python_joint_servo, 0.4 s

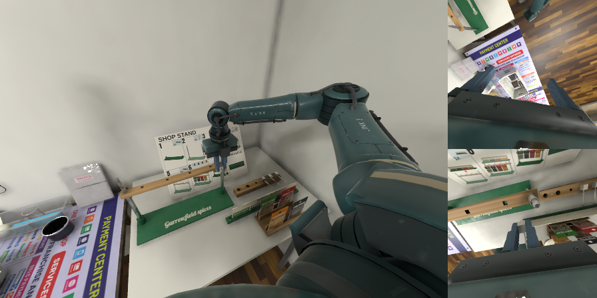R joints 107 56 -111 105 -83 81 56, 451 -278 227, 0 0 -100, -17 -99 0, 15. L joints 164 53 -125 95 -48 115 -99, 337 318 553, 0 1 -100, -68 73 1, 110. Torso joints 440. Base. Head -35 35. Camera 101 -50 605, 67 -46 -58, -57 -82 0
right.servo_j([1.860, 0.985, -1.943, 1.830, -1.454, 1.409, 0.976])
right.gripper.move(0.015)
left.servo_j([2.856, 0.929, -2.182, 1.650, -0.835, 2.012, -1.734])
left.gripper.move(0.110)
torso.move(0.440)
base.move(0.000, 0.000, 0.000)
head.move(-0.607, 0.619)

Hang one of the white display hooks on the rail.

right.servo_j([1.869, 0.691, -1.889, 1.700, -1.361, 1.422, 1.126])
right.gripper.move(0.000)
left.servo_j([2.856, 0.928, -2.182, 1.649, -0.835, 2.012, -1.734])
head.move(-0.604, 0.618)
